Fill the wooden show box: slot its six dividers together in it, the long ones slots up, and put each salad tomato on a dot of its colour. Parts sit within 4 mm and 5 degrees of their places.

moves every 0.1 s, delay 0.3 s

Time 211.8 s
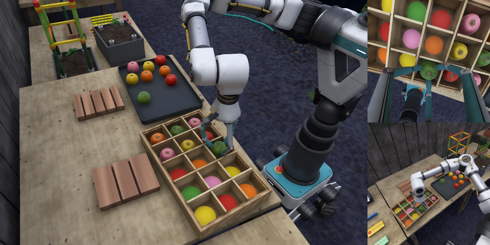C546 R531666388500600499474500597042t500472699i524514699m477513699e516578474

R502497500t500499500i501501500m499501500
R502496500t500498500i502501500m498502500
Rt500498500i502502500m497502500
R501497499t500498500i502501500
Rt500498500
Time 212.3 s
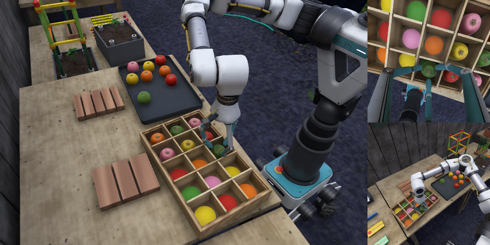C546 R531666388500600499474501597044t500472699i525514699m476514699e516578474

R501498499t500497501
hold
hold
R502499501499497501500t500501500i498499500m502499500
R502498502498494501500t500504500i496498500m504497500e500498508
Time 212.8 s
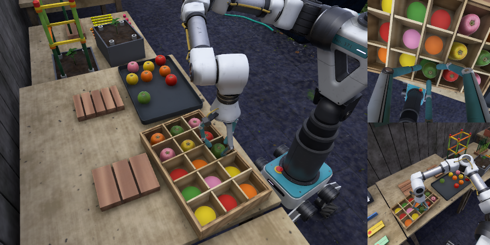C546 R531666388500600499474501597048t500470699i527515699m473516699e516578474

R502499504497491502500t500504500i496498500
R501500505497489502500t500504500i496498500m504498500
R502502505497489502500t500504500i496498500m504498500
R501501505497489502500t500501500i498499500m502499500
R501501504496489501500t500506499i493496498m507496498
R502500504496489501500t500501500i499499500m501499500
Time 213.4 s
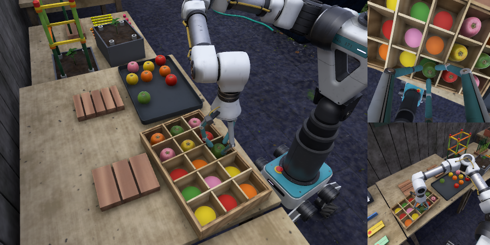C546 R531666389498600496465503594037t500476699i522513699m478512699e516577478

R501502503497492501500t500504499i495497499m506497499
R501503502t500498501i502501501m498501501
R502503498
R502501495m496502501
R502500493
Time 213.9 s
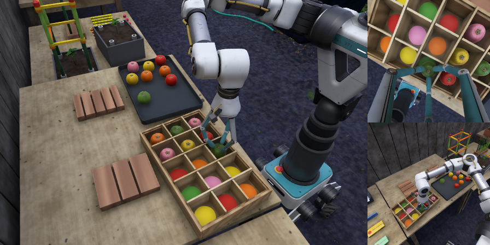C546 R531667390498600491453506588024t500481699i516509698m485509698e515579482

R502499493
R502499493
R502499493
R502498495
R502497497
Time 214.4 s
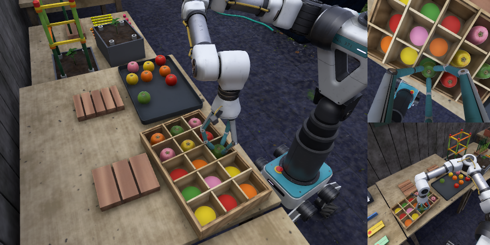C546 R531667388497600491452506588031t500478700i519511699m481511699e515579480

R501494498
R501492499m501500500
hold
hold
hold
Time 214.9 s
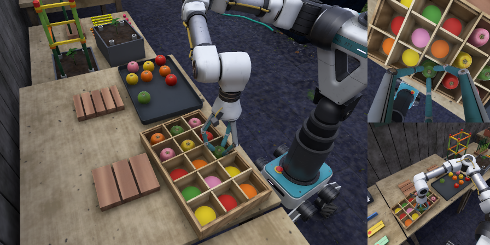C546 R531667387497600491452507588031t500478700i519511699m480511700e515578479

R501498500
hold
hold
R501490501t500495500i505503500m495502500
R498483505t500489500i510506500m490505500
R489479518501500500500
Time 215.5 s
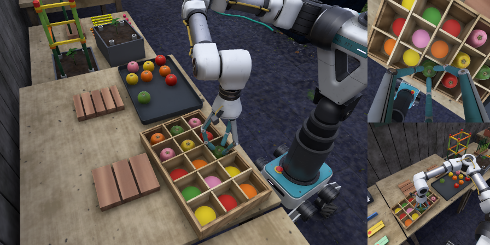C546 R531665387497600491452507588031t500478700i519511699m481511699e515578479

R479481534
R470487548501499500500e503501552
R464492557501499500500e505506560
R462496561e508509564
R461497562502500500500e510512561
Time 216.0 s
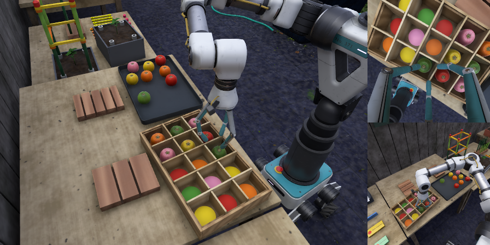C546 R525659395497600492452506588053t500467700i529517699m471516700e516577489

R461498563e513511558
R461499562503500500500
R460500562
R461499562502499500500
R460499562502499500500
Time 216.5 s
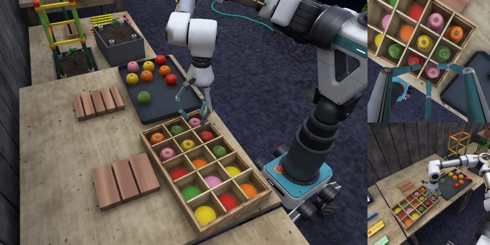C546 R510658419498600493451505587053t500467700i529517699m471516700e520580513

R460498562
R461499562502499500500e519511538
R461499563e519510534
R461499563502500500500e518508530
R461499563502500500500
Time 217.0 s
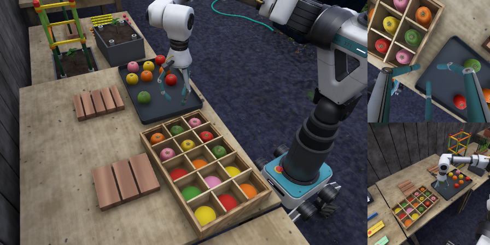C546 R494659444499600495450504587053t500467700i529517699m471516700e528586531

R460498562502500500500
R460499562502500500500
R461499562502500500500
R461499562502500500500
R463500560502499500500
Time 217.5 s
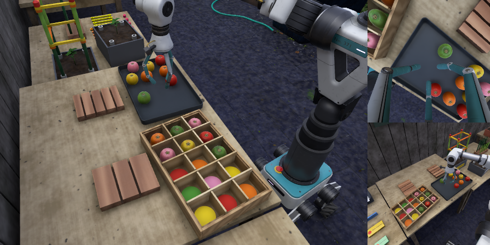C546 R478659469499600497450502587053t500467700i529517699m471516700e534589541

R466503555502499500500
R473510543
R481517530502500501500
R490519517
R496517508
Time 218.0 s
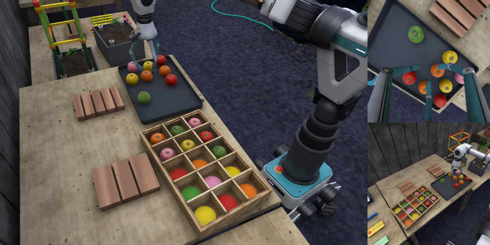C546 R463660492500600498449502586053t500467700i529517699m471516700e537592544

R500511503
hold
hold
R502499499
hold
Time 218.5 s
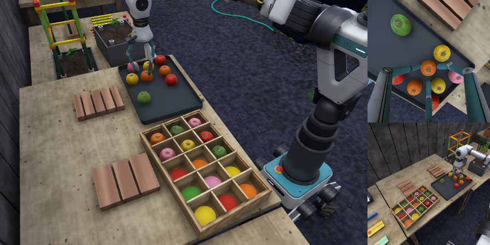C546 R460666496500600500450500586053t500467700i529517699m471516700e537594545

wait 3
R502498499
hold
hold
R503504499e499499499
R503509499e499500499
R503513499e499500499
R502512500500500500500
R502508500
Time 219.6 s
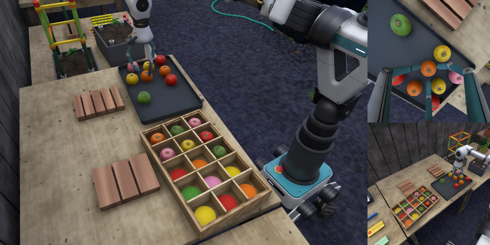C546 R461667496499600500450500586053t500467700i529517699m471516700e537593545

R502504500
hold
Rt500503500i498499500m503499500
Rt500506500i496498500m504498500
Ri496498500m504497500
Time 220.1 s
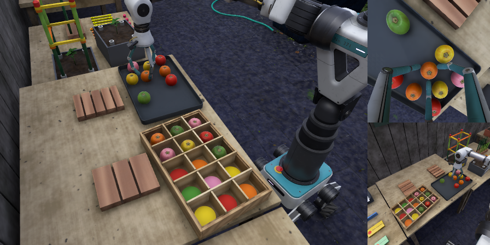C546 R461671496500600500450500586053t500467700i529517699m471516700e537594545

Rt500506500i496498500m504497500
Rt500501500i501500500m504497500
Rt500504499i496497499m505498499
Rt500508497i490493497m509495497
Rt500511497i486492496m512493496
